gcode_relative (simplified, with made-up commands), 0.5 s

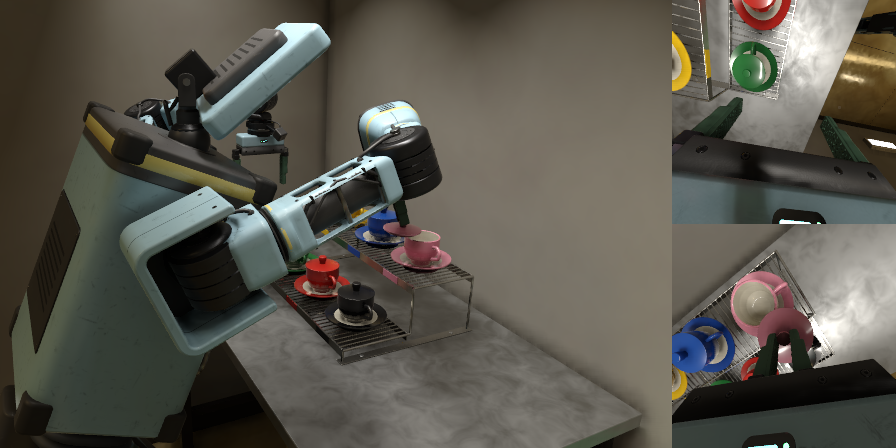R 559 5 276, 28 -11 -95, -38 -93 -1, 18. L 379 374 286, 0 -1 -100, -100 2 0, 110. Base. Camera -167 -974 666, 47 82 -32, 87 -49 3

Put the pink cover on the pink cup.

T1 G91 G1 X33.7 Y19.4 Z9.6 A-1.9 B-1.7 C9.8 S0.0
